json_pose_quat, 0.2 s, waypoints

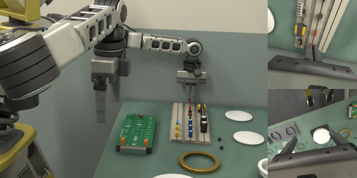R 313 -137 1070, 0 0 -100, 0 100 0, 110. L 456 563 842, 0 0 -100, -100 -8 0, 6. Base. Camera 527 -961 1411, -18 93 -33, 98 20 2
{"right": {"position": [0.313, -0.137, 1.070], "rotation": [0.000, 0.000, -1.000, 0.000], "gripper": 0.110}, "left": {"position": [0.456, 0.563, 0.842], "rotation": [0.002, -0.736, 0.677, 0.000], "gripper": 0.006}, "base": [0.000, 0.000, 0.000]}

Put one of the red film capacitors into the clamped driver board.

{"left": {"position": [0.442, 0.539, 0.857], "rotation": [0.001, -0.736, 0.677, 0.000], "gripper": 0.000}}
